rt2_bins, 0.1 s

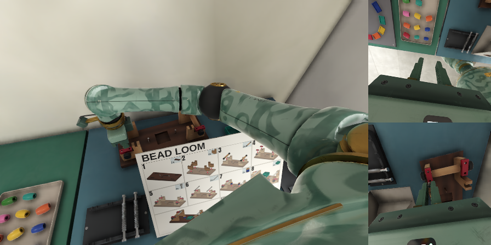R 477 -19 119, 1 0 -100, 98 -18 2, 8. L 342 312 310, -7 0 -100, -35 -94 2, 32. Base. Head -31 50. Camera 106 -39 610, 55 -32 -77, -51 -86 0

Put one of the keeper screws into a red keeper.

0 129 127 126 128 128 128 254 128 128 128 128 128 128 182 128 128 128 128 128
